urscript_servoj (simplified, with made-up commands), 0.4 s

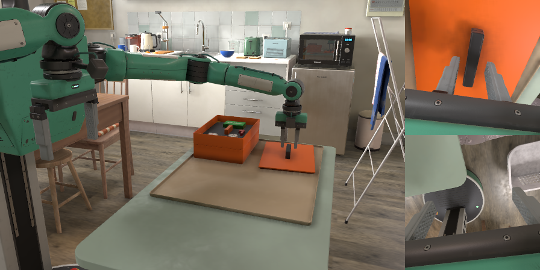R joints 112 60 -91 127 -70 98 -112, 431 -255 291, 0 0 -100, 0 -100 0, 110. L joints 82 49 -90 50 90 -81 98, 715 552 58, 0 0 -100, 99 12 0, 37. Torso joints 584. Base. Camera 895 -741 510, -36 88 -31, 92 38 0
right: servoj([1.9537, 1.0477, -1.5898, 2.2104, -1.2304, 1.7047, -1.9578])
right: rq_move(0)
left: servoj([1.4261, 0.8530, -1.5755, 0.8697, 1.5712, -1.4209, 1.7080])
left: rq_move(169)
set_torso([0.584])
set_base([0.000, 0.000, 0.0000])

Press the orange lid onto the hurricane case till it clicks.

left: servoj([1.3783, 0.8379, -1.5659, 0.8426, 1.5671, -1.3803, 1.6954])
set_base([0.000, 0.000, 0.0003])
